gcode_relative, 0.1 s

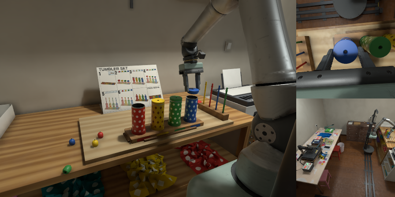R 458 -75 208, -26 0 -97, 0 100 0, 57. Base. Camera -148 447 419, 86 -40 -33, -42 -91 1

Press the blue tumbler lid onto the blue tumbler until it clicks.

G91 G1 X0.0 Y0.0 Z0.0 A0.0 B0.0 C0.0 S46.9
